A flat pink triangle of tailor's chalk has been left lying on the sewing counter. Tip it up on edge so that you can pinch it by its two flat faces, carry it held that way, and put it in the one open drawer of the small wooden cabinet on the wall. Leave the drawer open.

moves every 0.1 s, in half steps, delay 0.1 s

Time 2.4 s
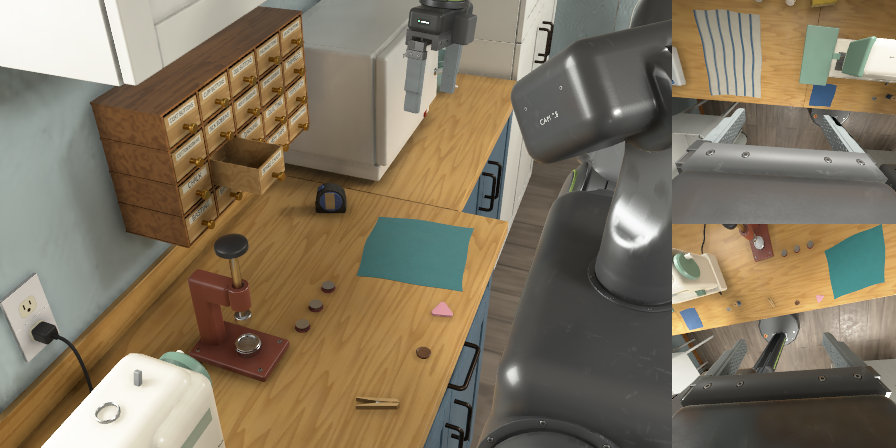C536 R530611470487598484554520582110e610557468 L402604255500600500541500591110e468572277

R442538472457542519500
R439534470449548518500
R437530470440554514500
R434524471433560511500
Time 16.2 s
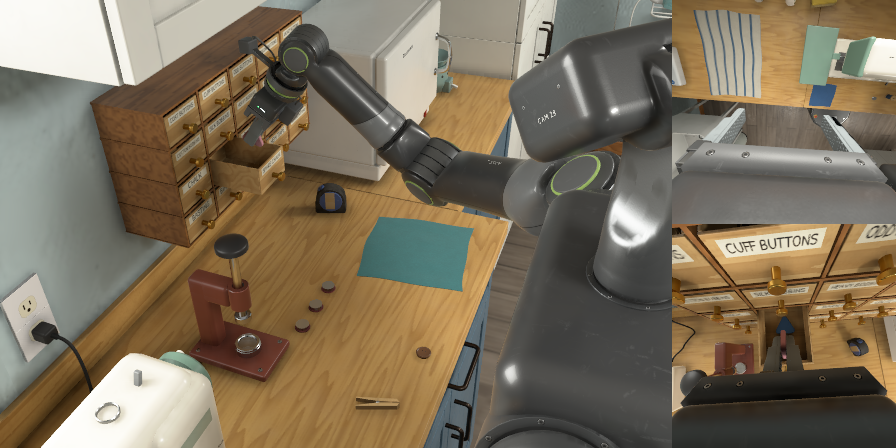C536 R458652521453586521540500591006e537650488 L402604255500600500541500591110e469572277

R506556500490500477500
R507544499495500487500
R507530499
R504520500
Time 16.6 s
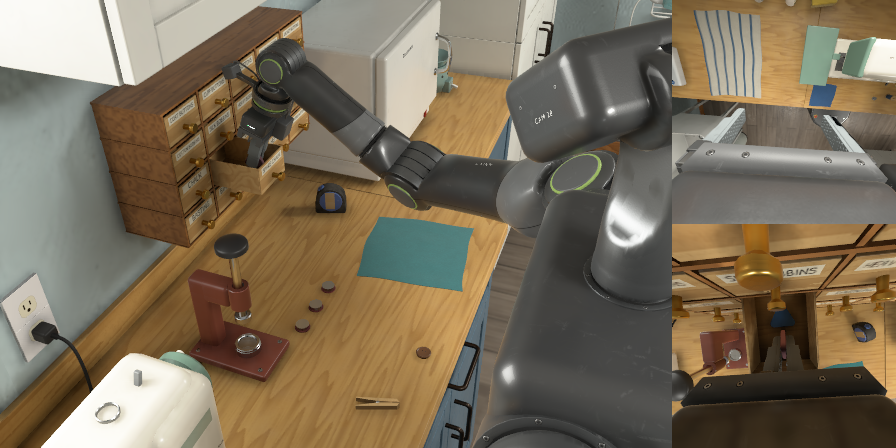C536 R458664521468594514540500592006e532650485 L402604255500600500541500591110e469571276

R502512501500502500500
R503510499
R504508500
R504506500
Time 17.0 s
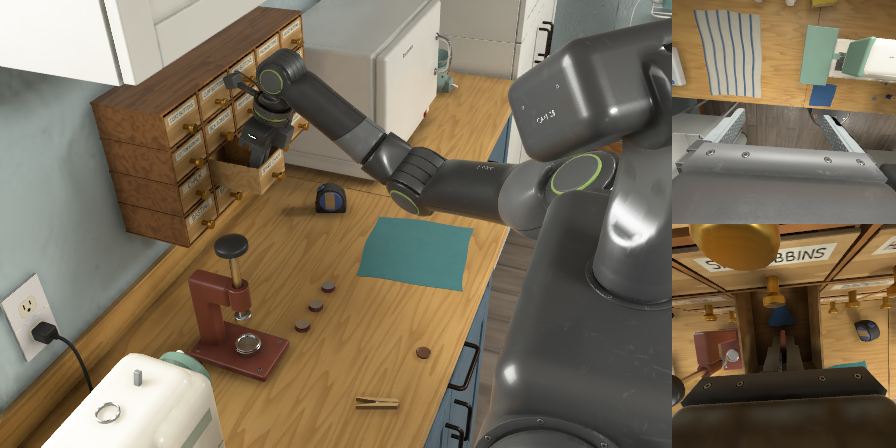C536 R458668521469594514541500591006e532652484 L402604254500600500541500591110e469571276

R504504500
hold
hold
R502500501500500500522
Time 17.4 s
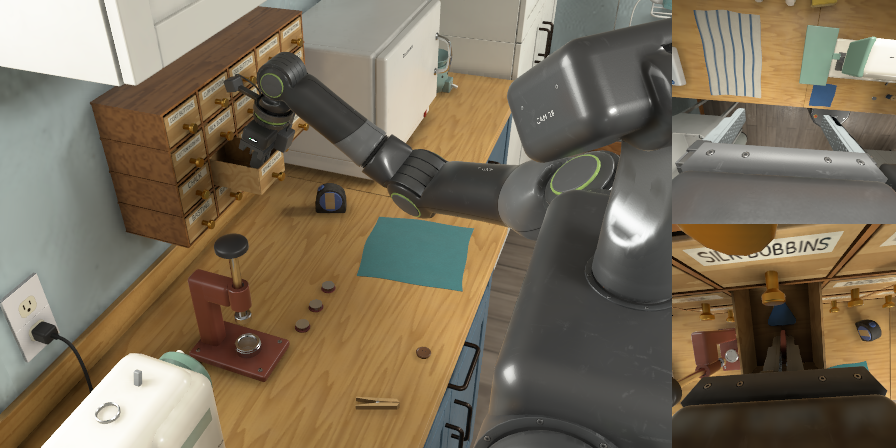C536 R459669521469594514541500591006e533653484 L402604254500600500541500591110e469572276

hold
hold
hold
hold
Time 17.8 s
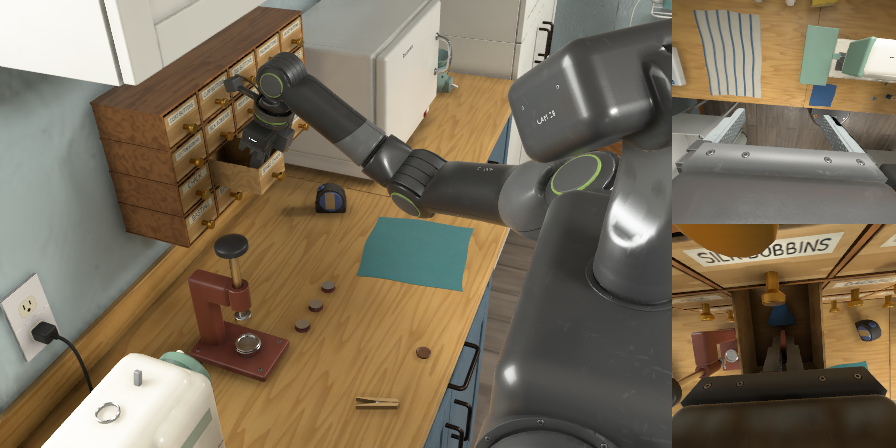C536 R458669521469594514541500591011e532653484 L402604254500600500541500591110e469572276

R504498500
hold
hold
R504492500
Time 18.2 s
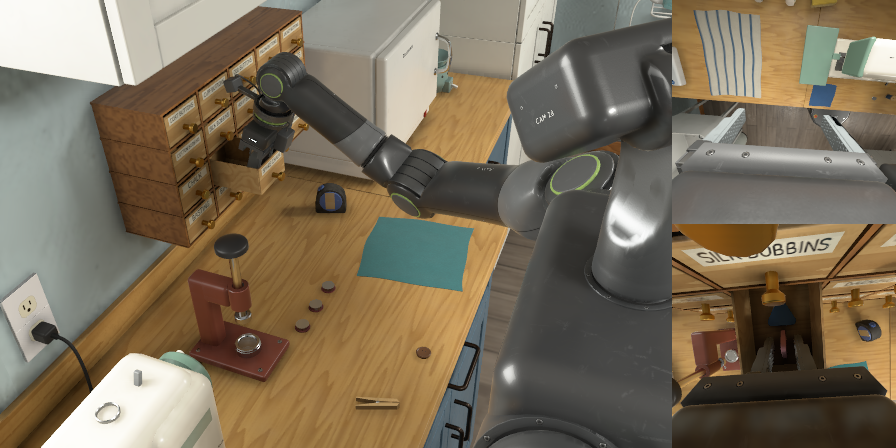C536 R458669521469594514541500591028e533653484 L402604255500600500541500591110e469572276

R504482500
R507464499501500503500
R510448497501500507500
R512434496505498513500
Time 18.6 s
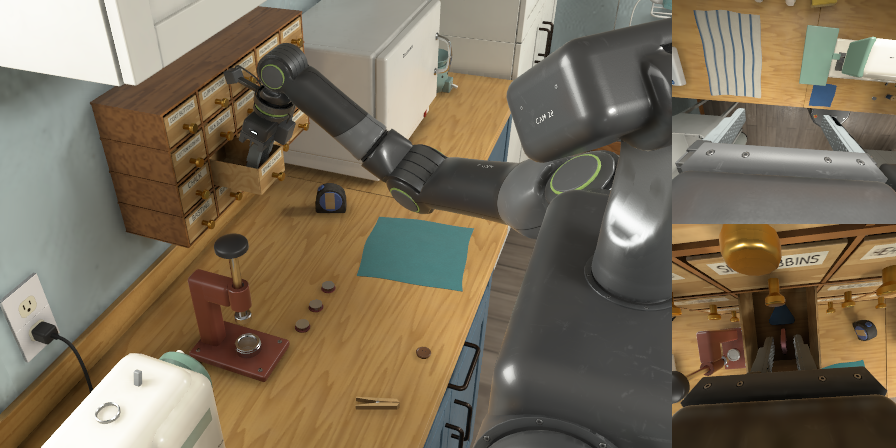C536 R459663521468593515541500591028e533651485 L402604255500600500541500591110e469572276

R520422493509500521500
R529420488511500526500
R540428486512500529500
R544446483509500525500
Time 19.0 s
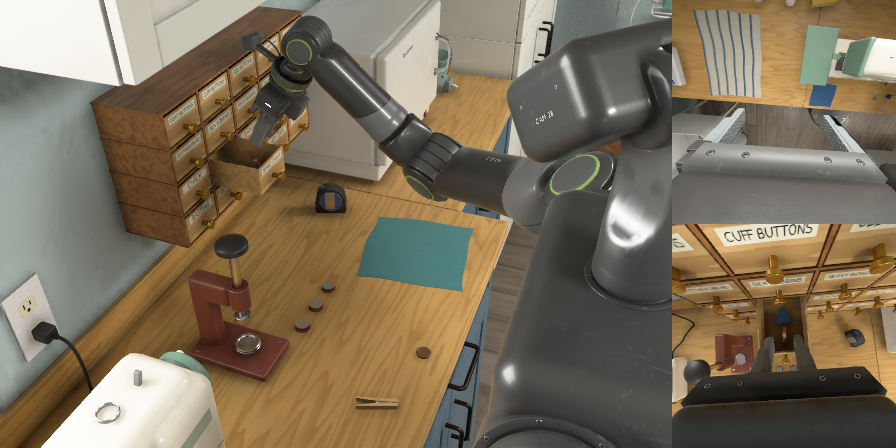C536 R465645518450584523541500591028e544649492 L402604254500600500541500591110e469572276

R541468484508500518500
R529484488504500510500
R513494495500498504500
hold
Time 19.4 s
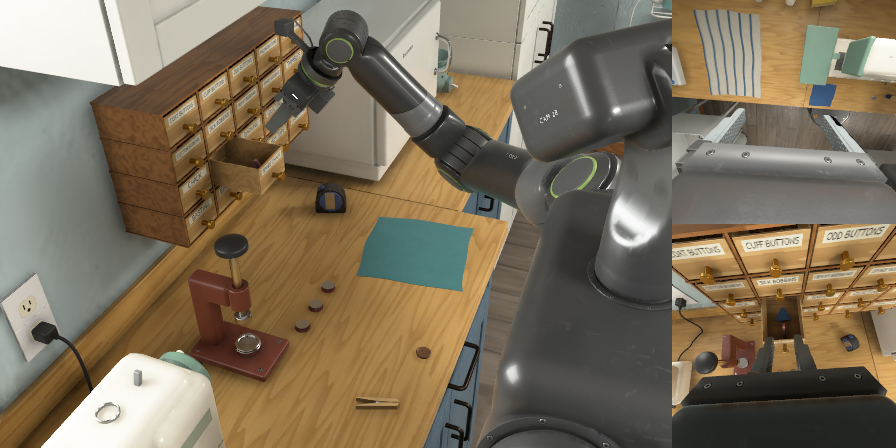C536 R471640516443578526541500591028e553649495 L403604255500600500541500591110e469572276

R502500501500500500500
hold
hold
hold
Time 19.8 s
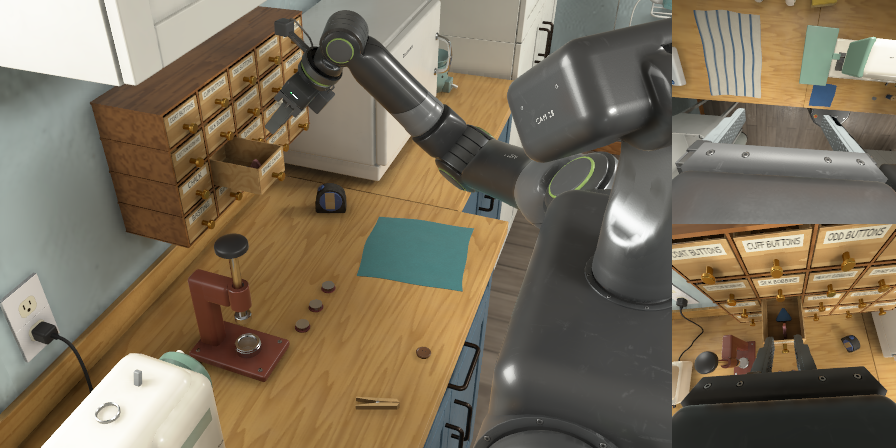C536 R470640516443578526541500591028e554649495 L402604255500600500541500591110e469572277

hold
hold
R503500499
hold
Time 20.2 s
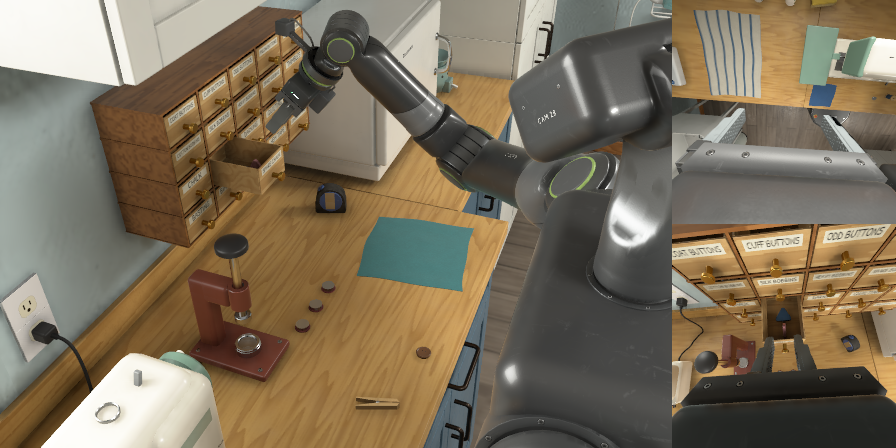C536 R471640516443578526541500591028e554649495 L402604255500600500541500591110e469572277

R504498500
hold
hold
hold
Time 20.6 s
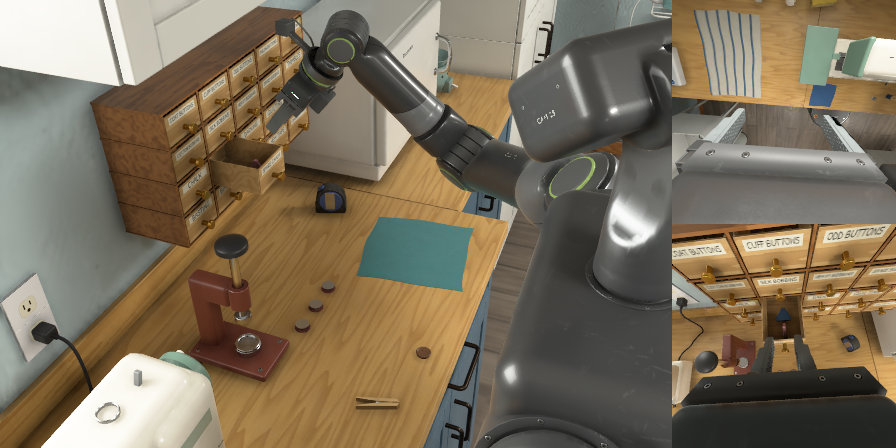C536 R471640516443578526541500591028e554649495 L402604255500600500541500591110e469572277

done
